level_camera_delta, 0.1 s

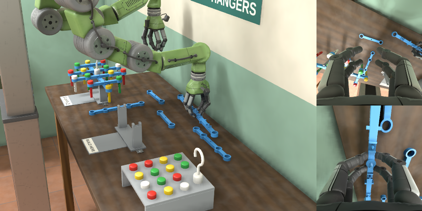R 157 723 1524, 0 100 0, -93 0 -38, 8, tips 19 -7 144, 18 18 145, -18 14 145, -18 -10 145. L -19 524 1782, 0 100 0, 68 0 -73, 32, tips 18 24 146, 18 -24 146, -18 -24 146, -18 24 146. Base. Camera 1584, 0 41 91, 100 0 0

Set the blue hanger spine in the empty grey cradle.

R485489496500500500492t500539467i500445450m500445447r500551450 L500500500500500500501t500500500i500500500m500500500r500500500 B500500500
